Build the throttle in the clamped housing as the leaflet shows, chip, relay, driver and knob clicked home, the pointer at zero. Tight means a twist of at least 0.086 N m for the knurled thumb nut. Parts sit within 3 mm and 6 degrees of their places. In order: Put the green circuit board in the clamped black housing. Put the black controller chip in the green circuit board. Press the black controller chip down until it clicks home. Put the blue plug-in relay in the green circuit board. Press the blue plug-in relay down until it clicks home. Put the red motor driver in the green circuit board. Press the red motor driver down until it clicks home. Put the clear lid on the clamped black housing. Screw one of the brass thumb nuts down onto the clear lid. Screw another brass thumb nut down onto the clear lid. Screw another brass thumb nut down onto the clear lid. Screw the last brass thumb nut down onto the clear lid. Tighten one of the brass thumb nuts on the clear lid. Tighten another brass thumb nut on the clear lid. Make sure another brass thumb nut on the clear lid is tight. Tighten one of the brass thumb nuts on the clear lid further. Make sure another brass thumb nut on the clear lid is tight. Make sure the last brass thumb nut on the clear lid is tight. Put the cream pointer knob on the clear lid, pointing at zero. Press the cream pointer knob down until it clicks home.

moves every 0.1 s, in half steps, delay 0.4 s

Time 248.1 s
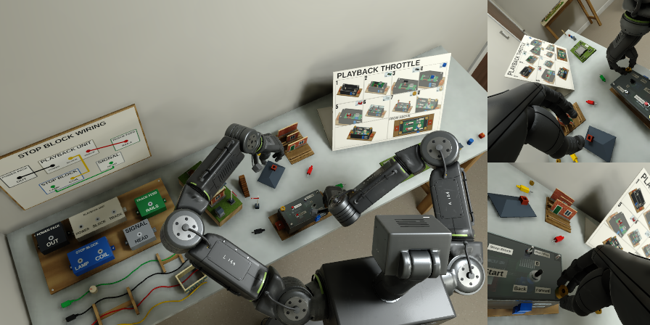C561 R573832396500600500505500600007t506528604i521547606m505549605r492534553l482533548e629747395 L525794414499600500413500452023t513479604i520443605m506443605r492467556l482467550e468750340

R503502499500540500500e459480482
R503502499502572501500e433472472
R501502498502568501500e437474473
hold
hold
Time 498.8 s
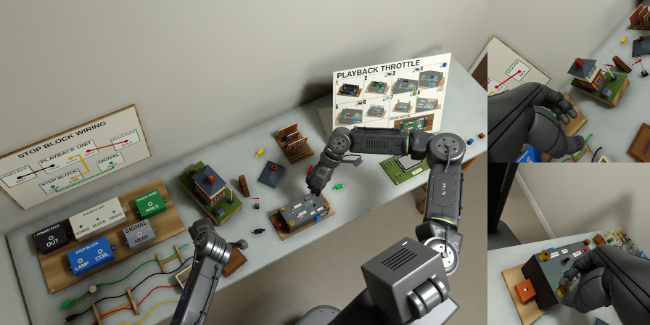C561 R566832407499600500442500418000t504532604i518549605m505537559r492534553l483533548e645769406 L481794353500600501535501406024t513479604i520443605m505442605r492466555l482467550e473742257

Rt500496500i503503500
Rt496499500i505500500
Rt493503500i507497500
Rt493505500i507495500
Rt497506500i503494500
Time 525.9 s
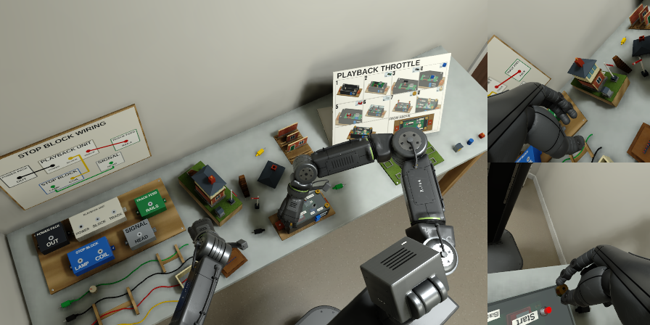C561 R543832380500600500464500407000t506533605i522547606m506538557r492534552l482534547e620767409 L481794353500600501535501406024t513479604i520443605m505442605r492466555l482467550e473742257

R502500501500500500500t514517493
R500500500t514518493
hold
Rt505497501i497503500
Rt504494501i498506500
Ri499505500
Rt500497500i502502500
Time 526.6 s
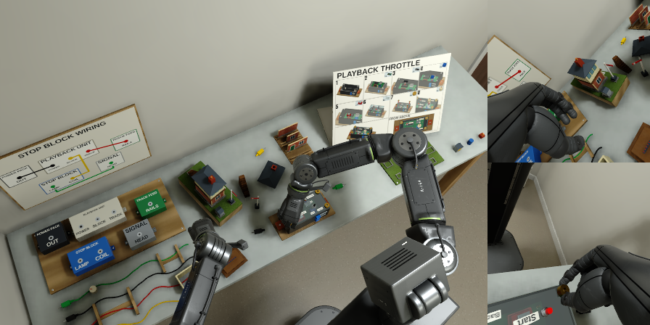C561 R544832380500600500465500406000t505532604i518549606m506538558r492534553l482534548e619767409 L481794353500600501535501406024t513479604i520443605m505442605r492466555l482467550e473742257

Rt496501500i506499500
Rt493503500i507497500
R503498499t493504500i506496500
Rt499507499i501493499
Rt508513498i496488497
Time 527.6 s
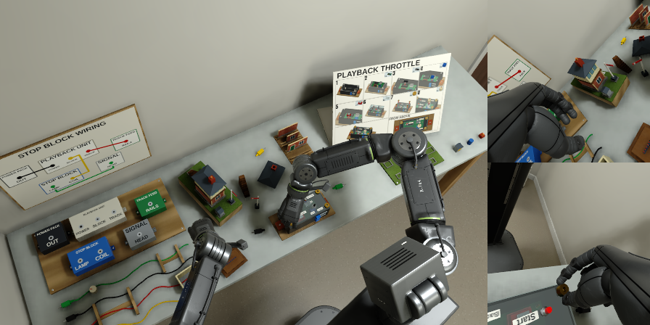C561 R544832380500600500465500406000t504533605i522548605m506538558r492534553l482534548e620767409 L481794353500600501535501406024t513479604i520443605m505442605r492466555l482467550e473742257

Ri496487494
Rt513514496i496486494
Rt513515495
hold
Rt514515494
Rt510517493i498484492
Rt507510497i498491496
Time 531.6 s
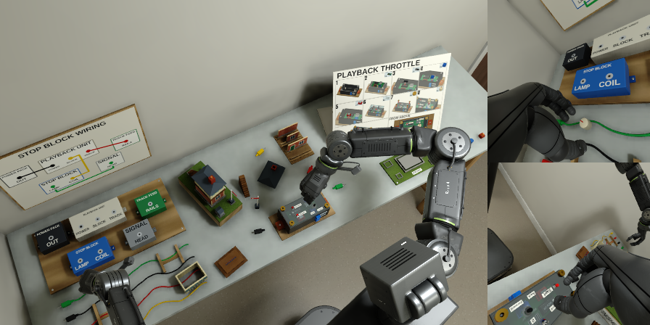C561 R558814392501600501436501423009t513524604i513555605m506537562r492534555l482533550e644761405 L401827329501600500594499465035t512484604i520437605m505437605r492466555l482467550e466766260

hold
hold
hold
hold
hold
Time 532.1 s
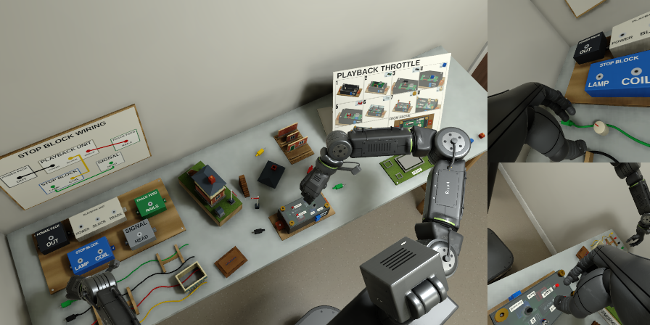C561 R558814392501600501436501423009t513524604i513555605m506537562r492534555l482533550e644761405 L393830326500600500596499471035t512484604i520437605m505437605r492466555l482467550e466769265

L504496499
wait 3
L499512508e501502521
L497528516
L493548521
L493560521
L495564515501500503500
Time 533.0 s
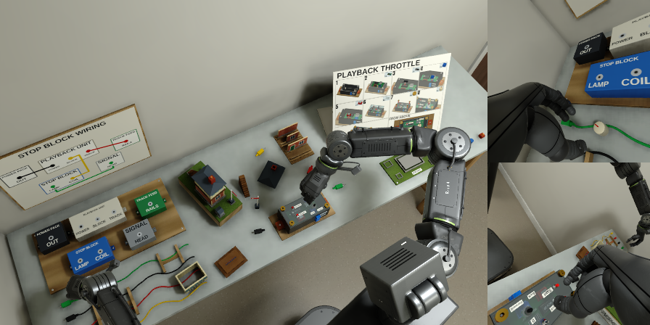C561 R558814392501600501436501423009t513524604i513555605m506537562r492534555l482533550e644761405 L393830327500600500596500471035t512484604i520437605m505437605r492466555l482467550e466769265

L499560508
L501550503
L503538499
hold
L504510499
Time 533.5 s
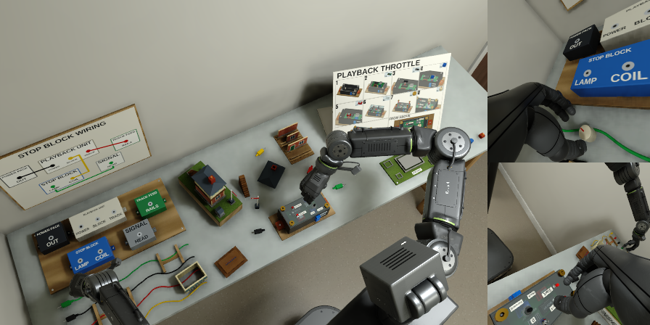C561 R558814392501600501436501423009t513524604i513555605m506537562r492534555l482533550e644761405 L391841331500600500596500471035t512484604i520437605m505437605r492466555l482467550e466774273

hold
hold
L503498499
hold
hold
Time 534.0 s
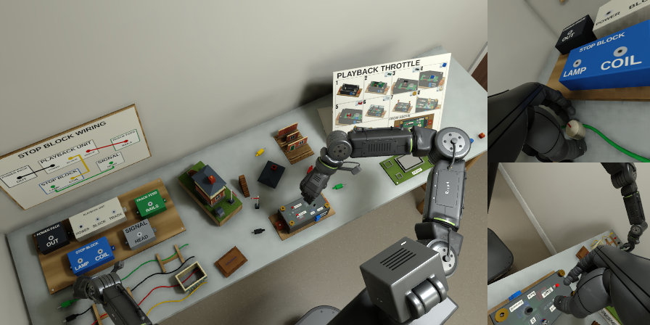C561 R558814392501600501436501423009t513524604i513555605m506537562r492534555l482533550e644761405 L391847331500600500596500471035t512484604i520437605m505437605r492466555l482467550e466779275

Lt500495500i500504500m500505500
hold
Lt500495500i500504500m500505500
Lt500496500i500504500m500506500
Lt500496500i500504500m500506500
Lt500496500i500504500m500506500
Lt500496500i500504500m500506499
Lt500501500i500504500m500500499
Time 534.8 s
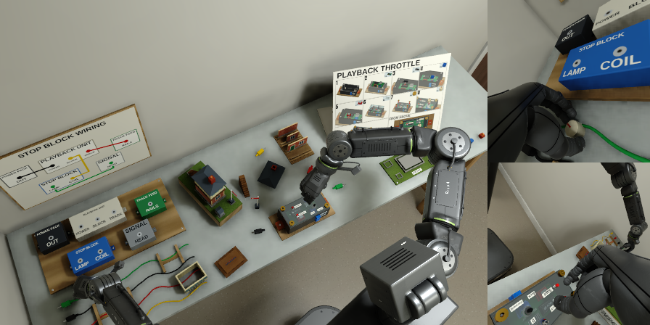C561 R558814392501600501436501423009t513524604i513555605m506537562r492534555l482533550e644761405 L391848331499600500596500471026t513480604i520441605m505442605r492466555l482467550e466779275

Li500504500
Li500504500
Lt500498500i500501500
Lt501493498i499501499m500503499
Lt501492498r500500498l500500498
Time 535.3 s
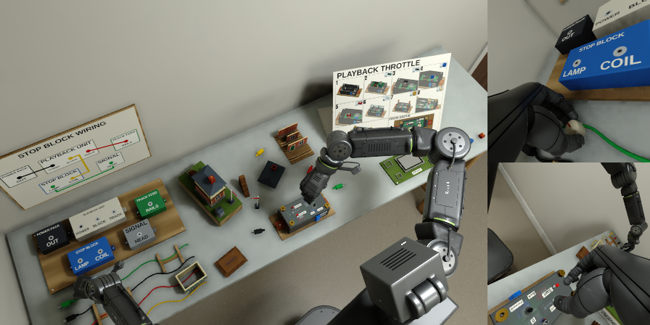C561 R558814392501600501436501423009t513524604i513555605m506537562r492534555l482533550e644761405 L391848331499600500596501471018t513477605i520446605m505448606r492466555l482467550e466779275

Li499502499
Lt500494499i499504499m500503499r500500498
Lt500493499m500504499r500500498l501500498
Lr500500498
Lt500492498r500500498l501499498
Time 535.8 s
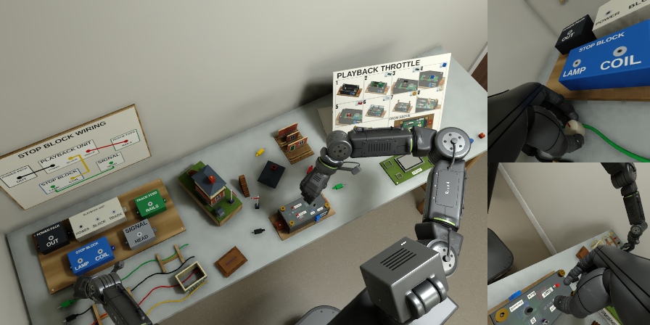C561 R558814392501600501436501423009t513524604i513555605m506537562r492534555l482533550e644761405 L391848331499600500596500471016t513476604i520448605m505447605r492466555l482467549e466779275

Lr500500498l500500498
hold
R501498503499502502500 L504494499r500500498l500499498
R503488516499508502500 L506476500
R506476532500518500500 L514458502
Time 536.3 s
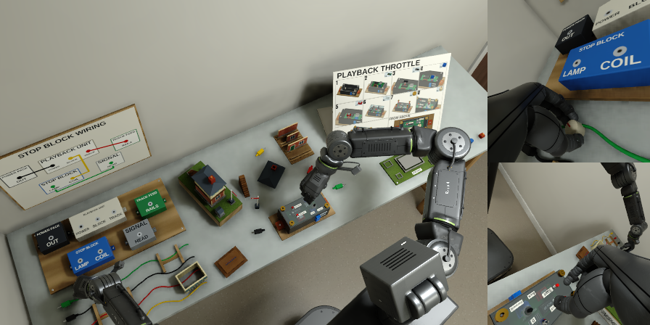C561 R558814392501600501436501423009t513524604i513555605m506537562r492534555l482533550e644761405 L391848331499600500596500471016t513476604i520448605m506447605r492466552l483467546e466779275

R508462551500532500500e510496495 L538446512500502500500m499504498r500499499l500499499e496456473
R512454565500544500500e527486490 L567446522500508500500e499450464
R512446578499556502500 L600454535500514500500e499448458
R515442583499564502500 L625464543501518498500t501492498i500505499m500505499r499499499
R514442585499566502500 L643472551501522498500t501490497m500505498
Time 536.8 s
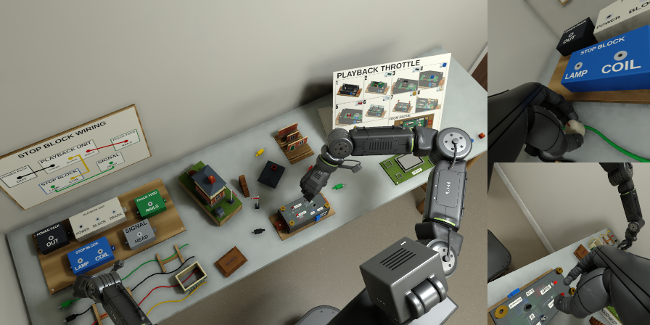C561 R558812395500600500433500426009t513524604i513555605m506537562r492534555l482533550e645761405 L392845331500600500596500471015t512476604i520448605m506447605r492466549l482466544e466777274

R513444582500562500500 L652474556501524498500t501489497i499506498m500506498r500499499
R512450573502550501500 L656476557501526498500e503474490
R510458560502538501500 L656476557501528498500e503476505
R507472536502524501500 L656476557501530498500e503476516
R505486516 L656476557501532498500e503480528
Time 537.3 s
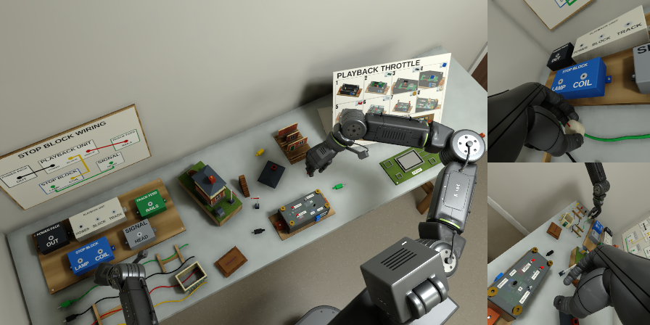C561 R561801411500600499410499457009t513524604i513555605m506537562r492534555l482533550e652758402 L412836339499600500593501462015t512476604i520449605m505448605r491464548l482465543e466767265

L656478557501534498500e504480539
R500498500500500500500 L657478555499534497500e505480548
R501498498 L658478558498534499500e507480557
L658478556498534499500e511480569
L656478557501534498500e515482576
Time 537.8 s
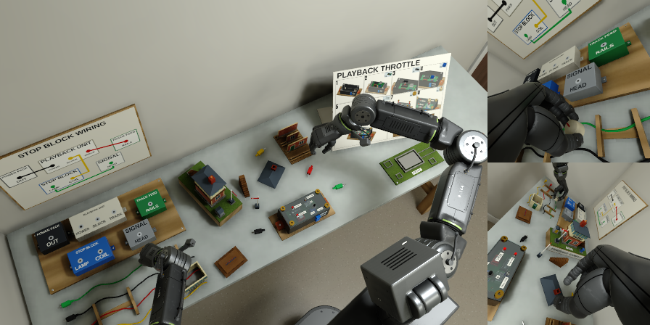C561 R562794422499600500402499482009t513524604i513555605m506537562r492534555l482533550e654756401 L440832350499600501585501447014t512476604i520449605m505448605r492464547l482465543e466762265

L656478557501536498500e521478583
L657478555501536498500e526482588
L657478555501534498500e534480595
L655478555501534498500e542480598
L655480555501532498500
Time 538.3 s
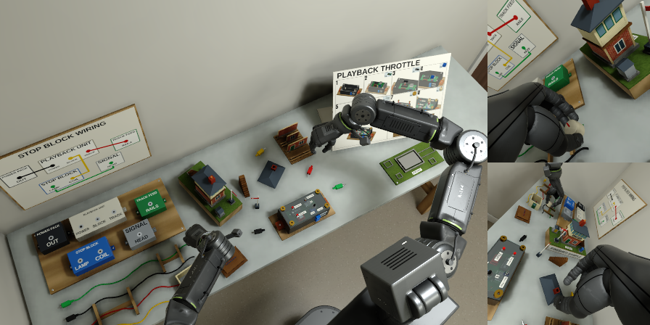C561 R562794423500600500402500482009t513524604i513555605m506537562r492534555l482533550e654756401 L476827363499600500568501426014t512476604i520449605m505448605r492464547l482465543e468758277

L655482555501532498500
L655486555501530498500e567494604
L655490555501528498500e574498602
L655496555501528498500e585502601
L649498553501524498500t500490497m500506497
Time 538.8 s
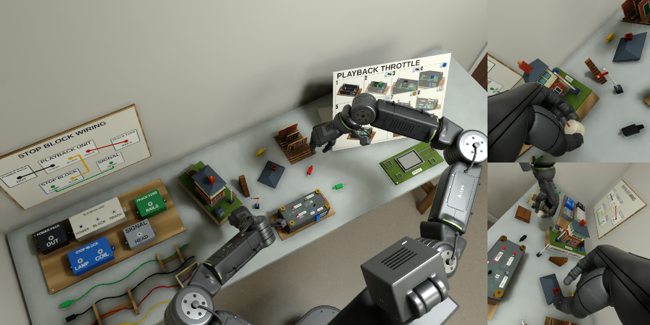C561 R562794423500600500402499482009t513524604i513555605m506537562r492534555l482533550e654756401 L509822375499600500547500412014t512476604i520449605m505448605r492464547l482465543e476753297

L641500551501522498500
L625502543502518501500
L606506537503514499500e567544560
L576516525503510499500e543562543
L548522516e522566528
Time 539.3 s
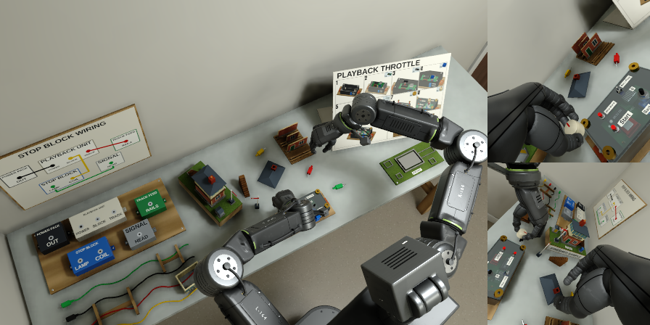C561 R563794423499600500402499482009t513524604i513555605m506537562r492534555l482533550e654756401 L541821388500600500528500404014t512476604i520449605m505448605r492464547l482465543e492753319

L523520506e511550516
Lt500491498i499503499m500504498
Lt500493499m500503499
hold
Li500503499
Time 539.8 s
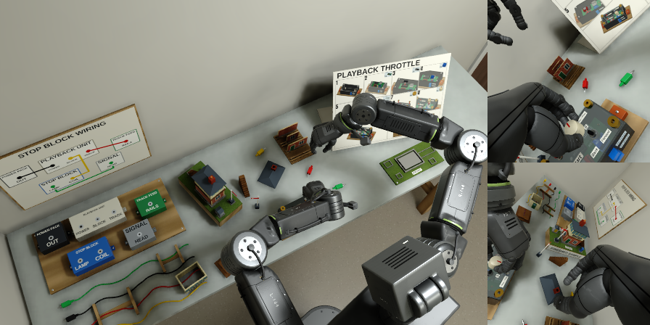C561 R563794423499600500402499482009t513524604i513555605m506537562r492534555l482533550e653756401 L562822395500600500519500402014t512476604i520449605m505448604r492464547l482465543e504761331

hold
hold
hold
R497498495 L497498495
L496498494
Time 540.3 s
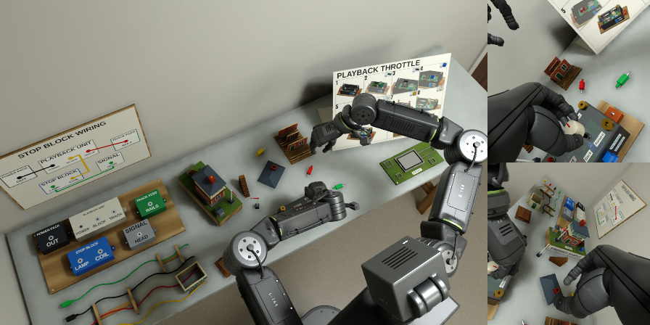C561 R563794423499600500402499482009t513524604i513555605m506537562r492534555l482533550e653756401 L563824396500600500519500402015t512476605i520449605m505448605r492464547l482465543e505764331

hold
hold
L499500497
hold
hold
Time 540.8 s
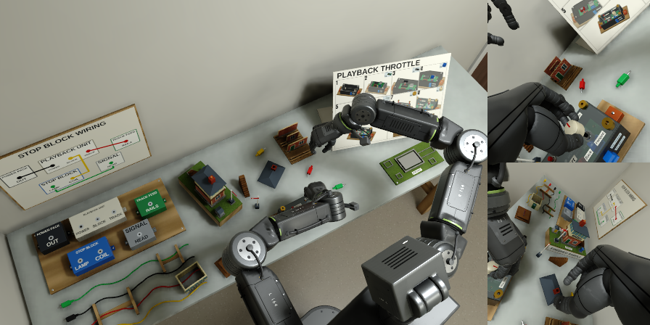C561 R562794422499600500402499482009t513524604i513555605m506537562r492534555l482533550e653756401 L563824395500600500519500402015t512476605i520449605m505448605r492464547l482465543e504764331

hold
L501504498500498500500
L501508498498496499500e499520502
L501512498499496497500e501534504
L501514498499496497500e496536501
L499514497e499532502
L499514497e501530503
L499514497e499528502
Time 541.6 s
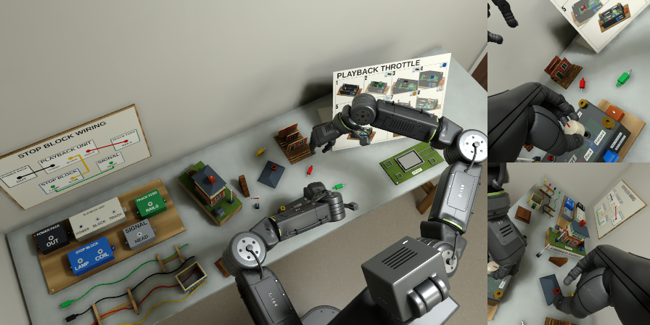C561 R562794422499600500402499482009t513524604i513555605m506537562r492534555l482533550e653756401 L563825395500600500520500402015t512476605i520449605m505448605r492464547l482465543e504765331

L499514497e499524502
L499514496e500522500
L499510496e500520500
Re498496499 L501506496e502516501
hold
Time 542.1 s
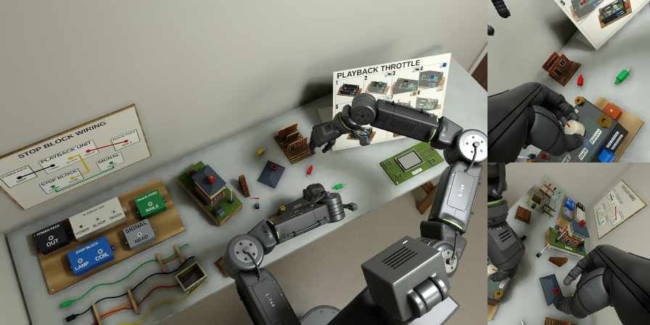C561 R562794422499600500402499482009t513524604i513555605m506537562r492534555l482533550e653756401 L563828396501600499521499402015t512476605i520449605m505448605r492464547l482465543e504772331

hold
hold
hold
Lt500495499i499502500m500503499
Lt500499500i500501500m500501500
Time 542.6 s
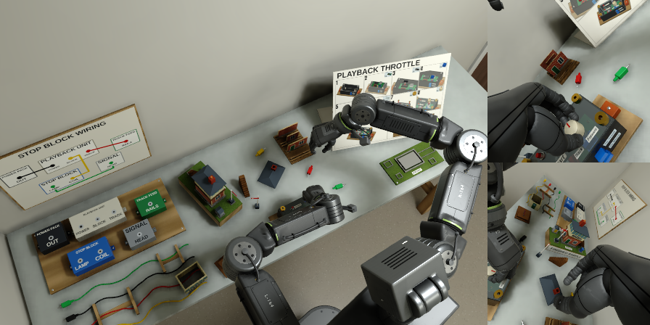C561 R562793422499600500402499482009t513524604i513555605m506537562r492534555l482533550e653756401 L563831395501600499521499402015t512476605i520449605m505448605r492464547l482465543e504776331

L499500497t500501500i500499500m500499500
Lt500502500i500498500m500498500
Lt500502500i500497500m500498500
Lt500502500i500497500m500497500
Lt501504500i500494500m500494500r500500501l500501501
R499498496 Li500494500r500503503l500501503
Lr500503504l501502504
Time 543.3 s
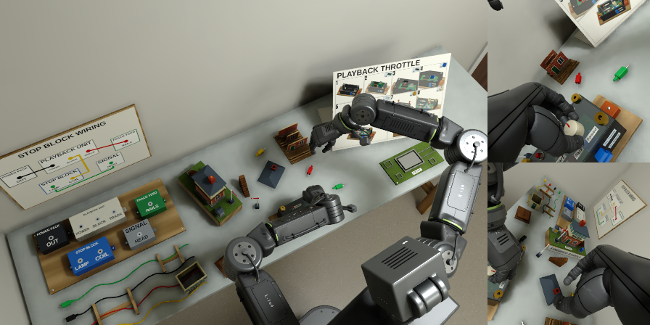C561 R562794422499600500402499482009t513524604i513555605m506537562r492534555l482533550e653756401 L563831395501600499521499402019t512478605i520447605m505446605r492464547l482465543e504776331

Lr500501502l500501504
Lr500500502
Lr500500502l500500502
hold
Lr500500502l500500501
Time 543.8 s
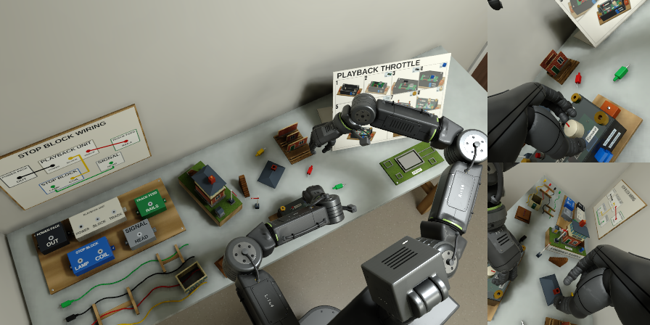C561 R562794422499600500402499482009t513524604i513555605m506537562r492534555l482533550e653756401 L563831395501600499521499402029t512482605i520440605m505440605r492466550l482467546e504776331

Lr500500502l500500502
hold
Lr500500501
L501490498r500500501
L501482498
L501474498
L499472496
L499480489
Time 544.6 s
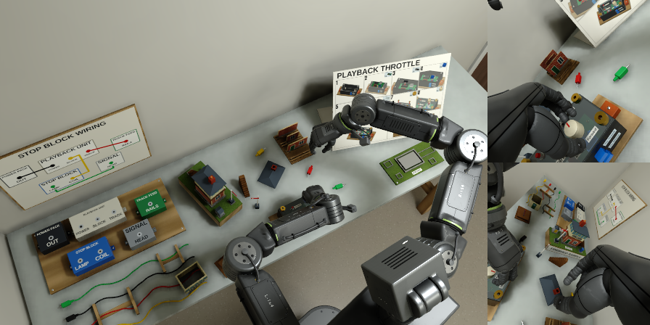C561 R562794422499600500402499482009t513524604i513555605m506537562r492534555l482533550e653756401 L563831395501600499521499402030t512482605i520440605m505440605r492466555l482467550e504776331

L501488484
L502494480501498503500
L505496478
L504498482501500503500
hold
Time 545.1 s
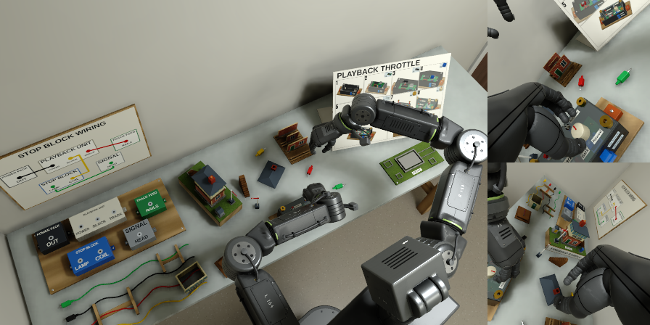C561 R562794422499600500402499482009t513524604i513555605m506537562r492534555l482533550e653756401 L563826395501600499521499402030t512482605i520440605m505440605r492466555l482467550e503774331

hold
Lt500497499i500501500m500501500
Lt500494499i500504500m500504500
Lt500495500
Lt500496500i500504500m500504500
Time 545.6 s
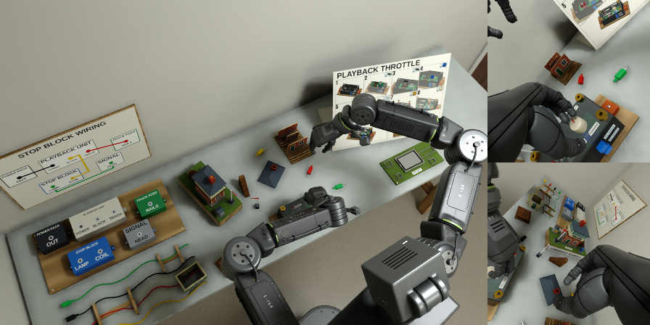C561 R562794422499600500402499482009t513524604i513555605m506537562r492534555l482533550e653756401 L564826392500600500522500402030t512482605i520440605m505440605r492466555l482467550e503773331

Lt500499500i500501500m500501500
Lt501491498i499504499m500504499r500500499l501500499
Lt500501500i500501500m501500500r499500500
Lt501494498i499503499m500503499
Lt502479492i499511497m500511496r500499498l500500498
Lt500501500i500499500m500500501r500500501l500500501
Lt501491497i499504499m500504499r500500499l500500499
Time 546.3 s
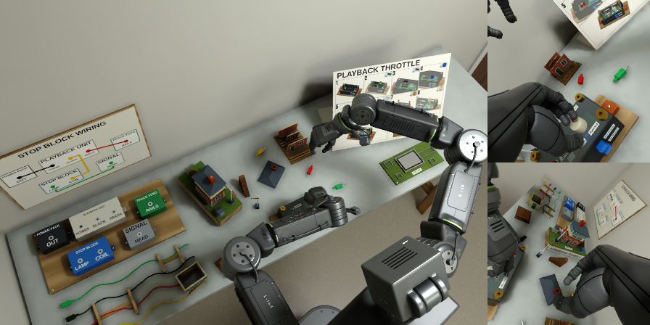C561 R562794422499600500402499482009t513524604i513555605m506537562r492534555l482533550e653756401 L563826392500600500521500402017t513475604i520445605m505445605r492466555l482467550e503773331

Lt499513504i501495502m500494502r500500501l500500501
hold
hold
L501504496
L501510496
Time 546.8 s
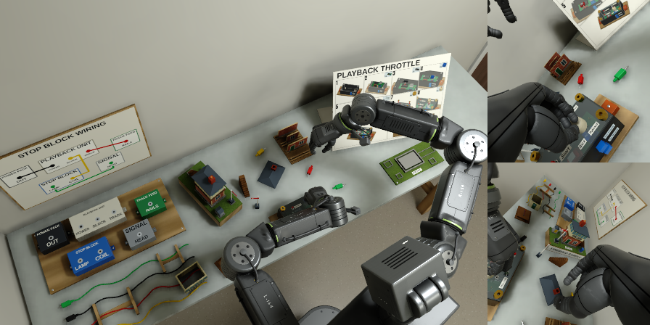C561 R562794422499600500402499482009t513524604i513555605m506537562r492534555l482533550e653756401 L564826392500600500521500402002t514465601i519450604m505450604r491466555l482467549e503773331

L501514496
L499514496
L499516496
L499518496m500500501
L499520496
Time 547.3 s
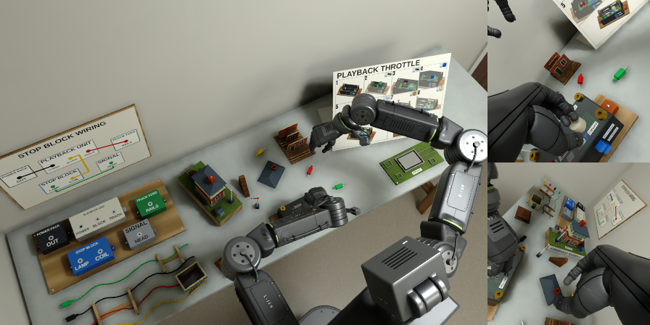C561 R562794422499600500402499482009t513524604i513555605m506537562r492534555l482533550e653756401 L564827392500600500521500402016t513475604i520447605m505446605r492466555l482467550e503774331

L499522496i500498501
hold
hold
L500496494m500499502
Re500500500 L500470494e500478500
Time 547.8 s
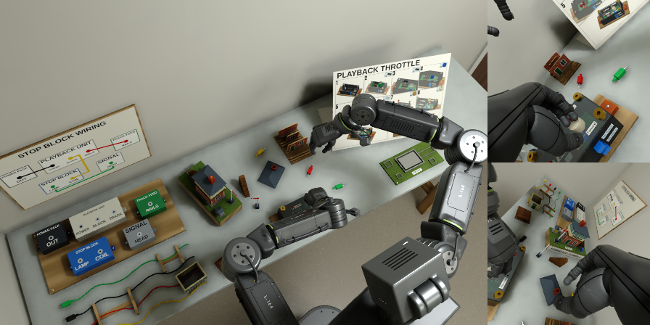C561 R562793422499600500402499482009t513524604i513555605m506537562r492534555l482533550e653755401 L564828392500600502521502402015t513475604i520448605m505447604r492466555l482467550e503774331

L501446492i500497501e499454497
L501426490t500503500i500496500m500497500e503428497
L504424480t500509500i500492499m500491499e504416493
L504430474t500514500i500488499m500486499e504416489
L504444474i500490500e501430485
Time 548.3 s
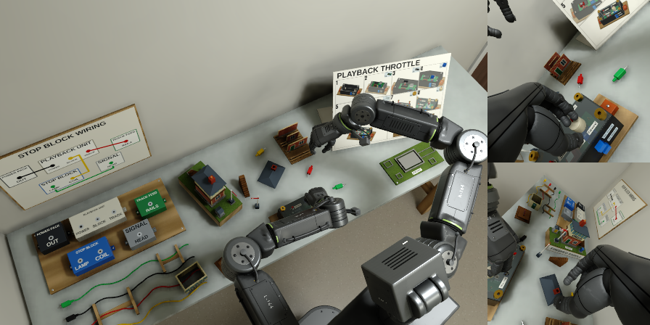C561 R562794423499600500402499482009t513524604i513555605m506537562r492534555l482533550e653756401 L564826392500600500522500402017t513475604i520446606m505446606r492466555l482467550e503774331

L504458476e506446489
L501474484e503462490
L501486490e503484497
L500494494e501494498
hold
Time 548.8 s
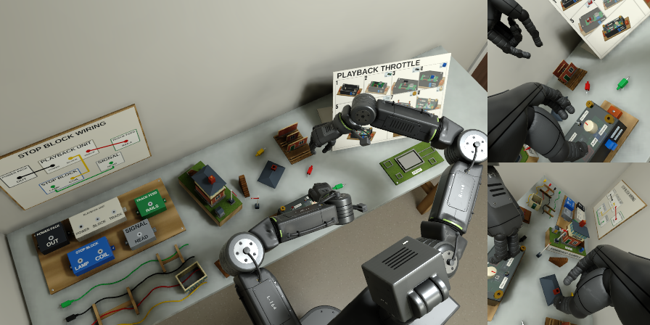C561 R562794422499600500402499482009t513524604i513555605m506537562r492534555l482533550e653755401 L564812388500600500521500402043t513488604i520433605m505432605r492466555l482467550e503758329

hold
hold
hold
hold
hold
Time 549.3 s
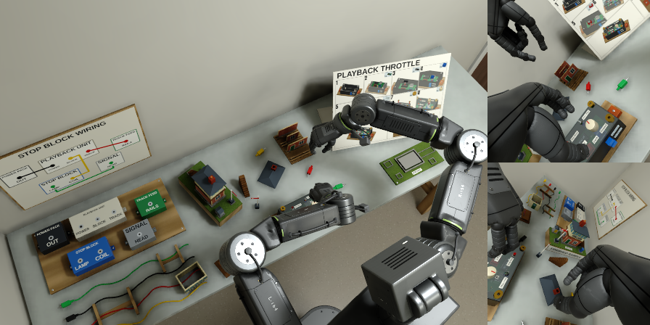C561 R562794422499600500402499482009t513524604i513555605m506537562r492534555l482533550e653756401 L565809387500600500522500402045t513490604i520432605m505431605r492466555l482467550e503753328

hold
hold
hold
hold
hold
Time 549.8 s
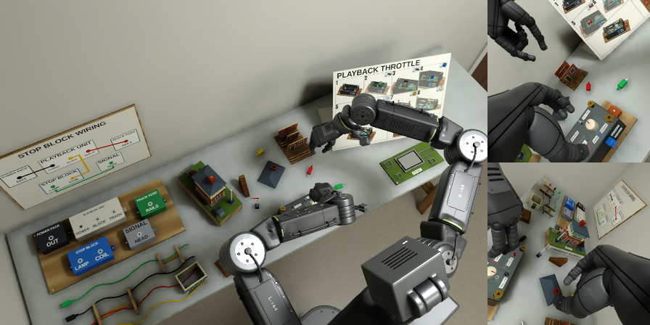C561 R562794422499600500402499482009t513524604i513555605m506537562r492534555l482533550e653756401 L565809387500600500522500402045t513490604i520432605m505431605r492466555l482467550e503753328

hold
hold
hold
hold
hold
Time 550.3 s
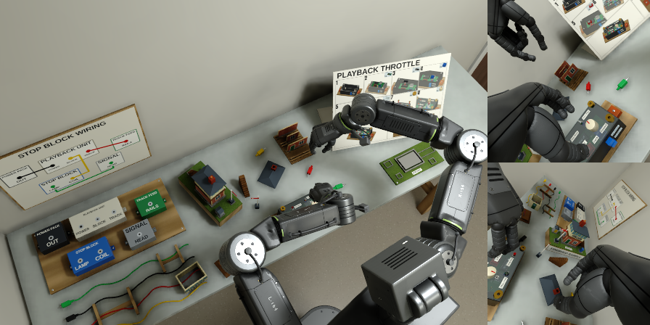C561 R562794422499600500402499482009t513524604i513555605m506537562r492534555l482533550e653756401 L565809387500600500522500402045t513490604i520432605m505431605r492466555l482467550e503753328

done
